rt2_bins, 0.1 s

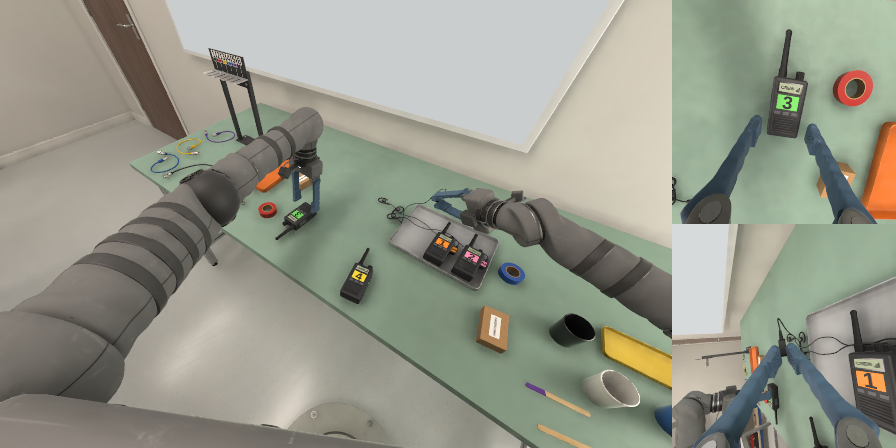R 659 -222 137, 75 45 -49, -25 -49 -83, 8. L 693 175 59, -8 6 -99, 57 82 0, 68. Camera 98 9 625, 67 8 -74, 11 -99 0

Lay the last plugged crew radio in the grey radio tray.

0 128 128 128 128 128 128 255 128 128 121 128 128 128 114
